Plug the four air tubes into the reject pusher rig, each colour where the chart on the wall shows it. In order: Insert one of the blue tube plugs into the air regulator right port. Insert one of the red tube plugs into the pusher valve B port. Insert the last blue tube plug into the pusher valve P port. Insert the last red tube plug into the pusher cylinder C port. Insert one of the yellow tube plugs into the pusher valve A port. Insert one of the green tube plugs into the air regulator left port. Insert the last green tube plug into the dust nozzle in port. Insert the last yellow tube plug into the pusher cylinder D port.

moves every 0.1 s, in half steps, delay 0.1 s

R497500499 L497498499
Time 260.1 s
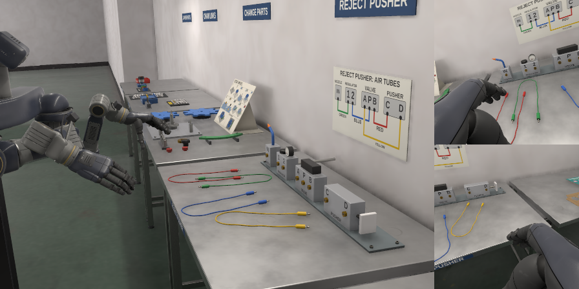C514 R426600563527579555591498458096t515488623i521606624m504606625r487607622l472604602e377583615 L440600683547588488423534446096t515512623i521394624m504394625r487393622l472396602e367630707

R497496499 L497494499
R498484497e500486500 L498484497e500486500
R498470497e500470500 L498470497e498474497
R496460498e500460500 L496458498e499462498
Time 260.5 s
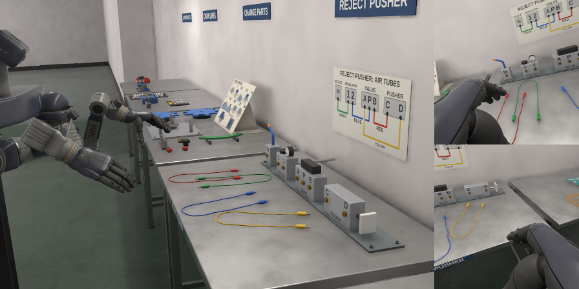C514 R427598563527579555591498458096t515488623i521606624m504606625r487607622l472604602e377581615 L440598683547588488423534446096t515512623i521394624m504394625r487393622l472396602e367628707

R496450498e500456500 L496450498e506452506
R497448499e502454499 L497446499e508448509
R499456498e500458500 L497454499e502456503
R499460498e500462500 L499460498e499462498
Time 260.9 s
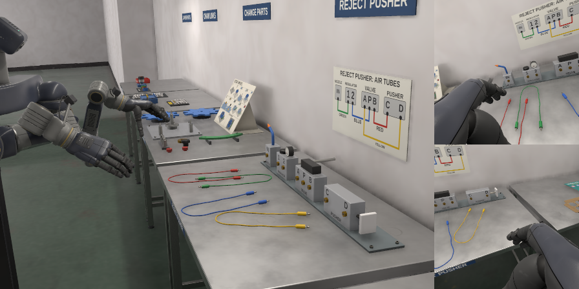C514 R426587563527579555591498458096t515488623i521606624m504606625r487607622l472604602e377571615 L440587683547588488423534446096t515512623i521394624m504394625r487393622l472396602e368617709

R496458498e500460500 L499458498e500460500
R496458498e498460501 L496458498e500460500
R496462498e498462501 L496460498e498464497
R497460499e498460501 L497458499e499462498
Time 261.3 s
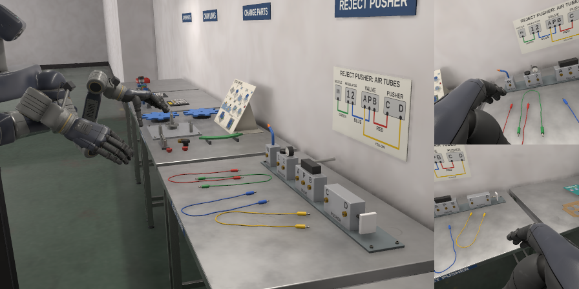C514 R426578562527579555591498458096t515488623i521606624m504606625r487607622l472604602e377562615 L440578683547588488423534446096t515512623i521394624m504394625r487393622l472396602e368608709

R497460499e498460501 L497458499e500460500
R499460498e500462500 L496460498e500462500
R498466497e498466501 L498466497e494470494
R496480498e497474502 L498478497e489482488
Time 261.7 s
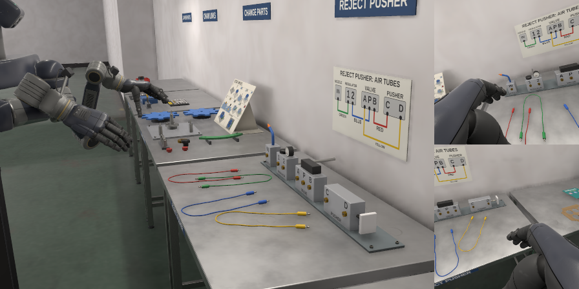C514 R427569563527579555591498458096t515488623i521606624m504606625r487607622l472604602e377553615 L440569683547588488423534446096t515512623i521394624m504394625r487393622l472396602e368599709

hold
hold
hold
R499496498
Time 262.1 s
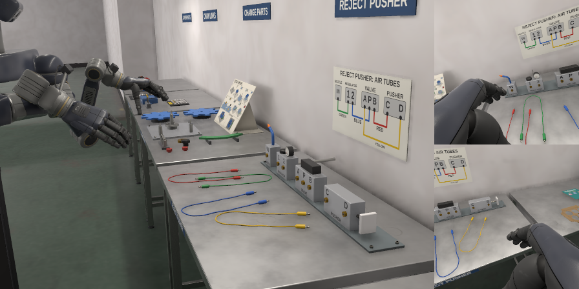C514 R426568563527579555591498458096t515488623i521606624m504606625r487607622l472604602e377550615 L440568683547588488423534446096t515512623i521394624m504394625r487393622l472396602e367597707

hold
hold
Ri499500500m500490500r500497501
Ri497500500m500466493r500476499l501488505
Ri495500500m501445471r501442481l505457504
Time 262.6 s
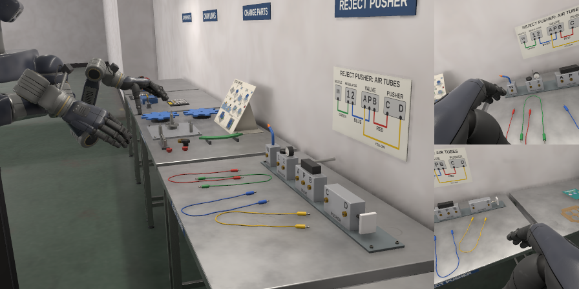C514 R426568562527579555591498458096t515488623i521606624m504600625r487605622l472604602e377550615 L440567683547588488423534446096t515512623i521394624m504394625r487393622l472396602e367597707

Ri495500500m502451457r502440455l507437480
Rm502473462r502462451l505450456
Rm501492480l503478458
Rm501497492r501499488
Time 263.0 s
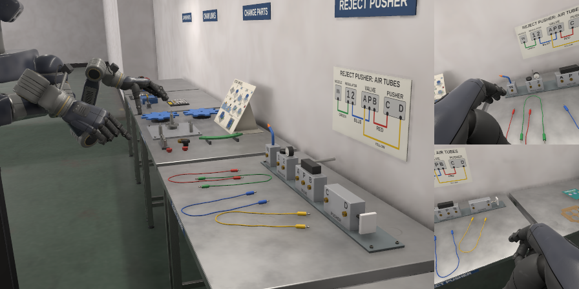C514 R427568563527579555591498458072t515488623i515605624m506545585r489540582l478540585e377550615 L440567683547588488423534446096t515512623i521394624m504394625r487393622l472396602e367597707

Rm500500494l500502493
Rt500502501i500494502r501501495l500501496
R505500488495498496500t500510501i500484500r500501496e505490497
R514502476488496491500t500512501i500484498e510478494
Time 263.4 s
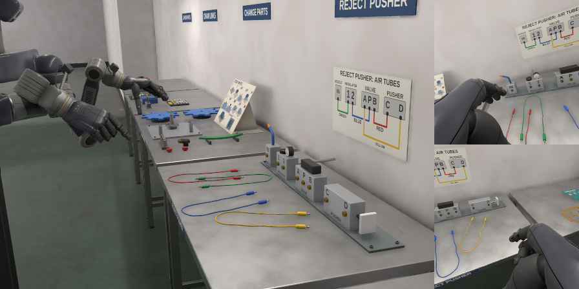C514 R426568563527579555591498458071t515488623i515604624m506544575r490540569l478539562e377550615 L440567683547588488423534446096t515512623i521394624m504394625r487393622l472396602e367597707

R525506460478494482500t500513501i500489495e524494486 Le500500500
R536510447468490477500i501489484e539518475
R543518438462488474500i501489485
R547526434459486473500t500501497i501490489
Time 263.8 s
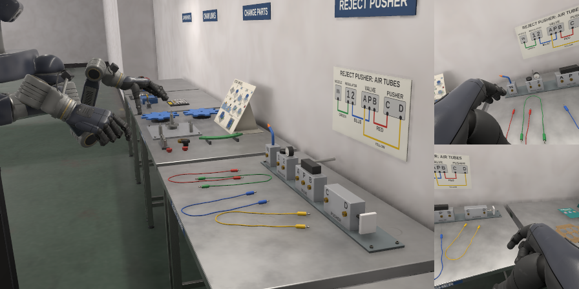C514 R433569554534584543592481465046t515503626i515584619m506544574r490540566l478539560e382549611 L440567683547588488423534446096t515512623i521394624m504394625r487393622l472396602e367597707

R548532431457486474500t500505493i501490497
R548536431457486477500t500510486i500495500
R548540431458488478500t500511484i500495500e528576449
R549544428460488479500t501510488i501497500
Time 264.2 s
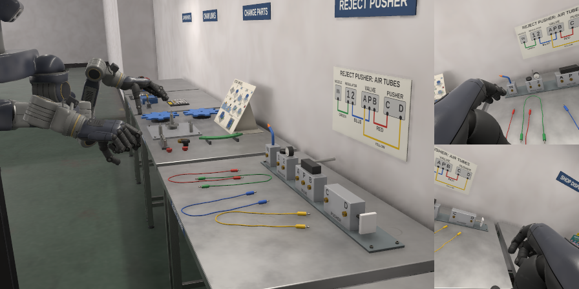C514 R445576538547586519588455487033t516510619i517571608m506544574r490540566l478539560e393562601 L440567683547588488423534446096t515512623i521394624m504394625r487393622l472396602e367597707

R550548427464490481500t501509494 L497498499
R551548429466492485500t501510498i500498500
R546546435472494488500t500503499i501494498r500500499l500500499
R539540443479494491500t500496500i500499500r500500499e514528455
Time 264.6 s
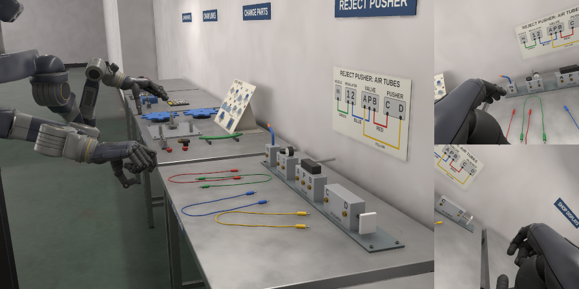C514 R458588520557582497582443511017t517524607i517568608m506544574r490540566l478539560e398580586 L440567683547588488423534446096t515512623i521394624m504394625r487393622l472396602e367597707

R531530457485496495500t501502500i500501500r499500500
R522522469491498496500t500506498i500497498m500500499r500500499
R511512482t500501500i499501500m500500501r500500501
R501502495499500498500t500502499i500498499m500500501
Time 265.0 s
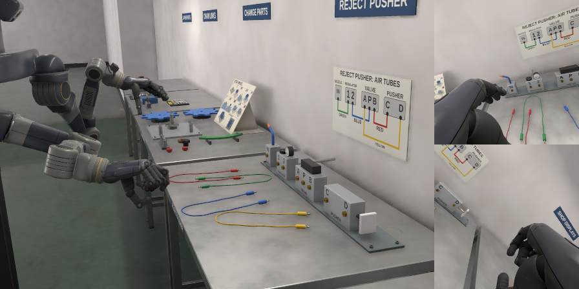C514 R464594511560579491579442518015t517525606i518566607m506544574r490540566l478539559e400582580 L440567683547588488423534446096t515512623i521394624m504394625r487393622l472396602e367597707

Rt500500501i499503501m500500501r500500501
R497500499
hold
Re489524493
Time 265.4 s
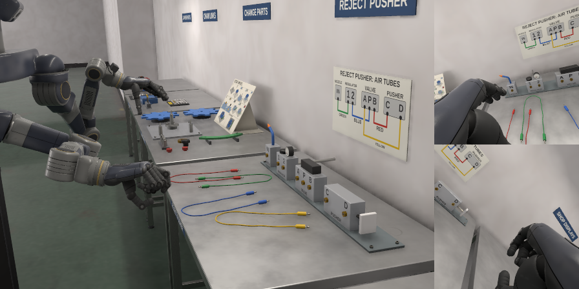C514 R465595511561579491579442519014t517526606i517567607m506544575r490540566l478539559e400583579 L440567683547588488423534446096t515512623i521394624m504394625r487393622l472396602e367597707

Re471556482
Re461570472
Re458568467
Re456562463
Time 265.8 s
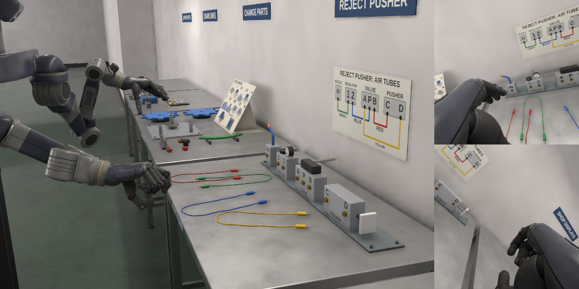C514 R465595511561579490579442519014t517526606i517567607m506544575r490540566l478539559e395593576 L440567683547588488423534446096t515512623i521394624m504394625r487393622l472396602e367597707

Re457556460
Re457550458
Re458546455
Re460540454
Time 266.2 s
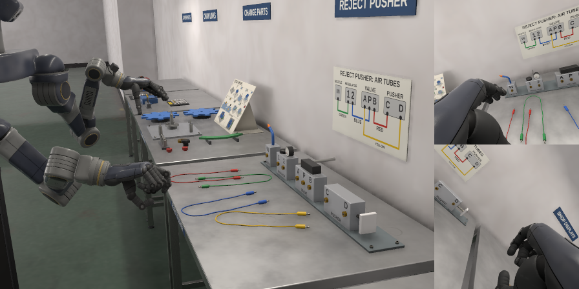C514 R465595511561579491579442519014t517526606i517567607m506544575r490540566l478539559e383608564 L440567683547588488423534446096t515512623i521394624m504394625r487393622l472396602e367597707

Re462532455
Re465526455
Re467522459
Re470520460
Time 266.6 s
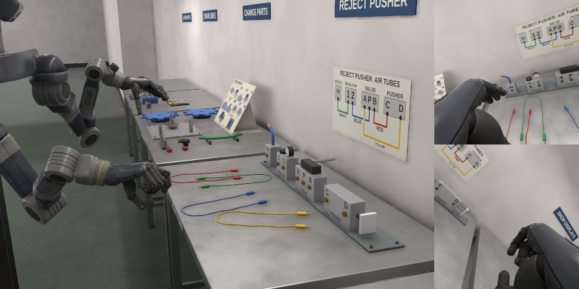C514 R465595511561579491579442519014t517526606i517567607m506544575r490540566l478539559e376613557 L440567683547588488423534446096t515512623i521394624m504394625r487393622l472396602e367597707

Re474516462
hold
hold
hold
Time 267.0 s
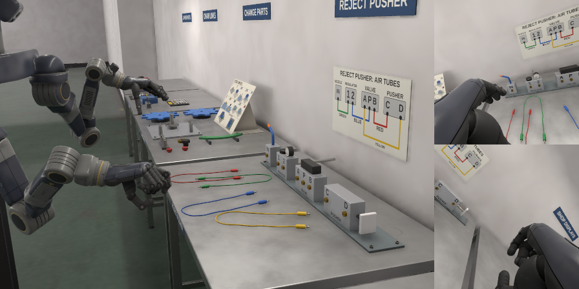C514 R465595510561579491579441519014t517526606i517567607m506544575r490540566l478539559e371616550 L440567683547588488423534446096t515512623i521394624m504394625r487393622l472396602e367597707

R497500499
Li499500500m500508500r500503501
Li497500500m500530494r500525500l501510505
Li495500500m501553474r501555484l504540505
Li495500500m502551453r502559458l507562483
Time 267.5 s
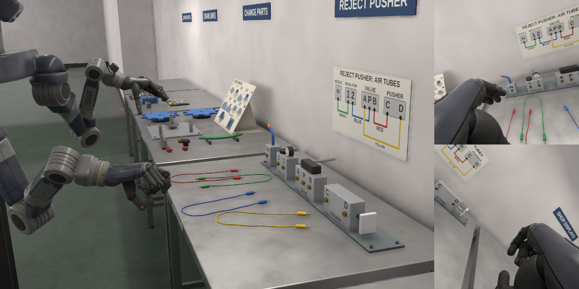C514 R465595511561579491579441519014t517526606i517567607m506544575r490540566l478539559e371616550 L440567683547588488423534446096t515512623i520394624m504406625r487401623l472398603e367597707

Lm502530457r502538446l506552457
Lm501509475r501513462l503524456
Ll500502473
Lr500499497l500500493
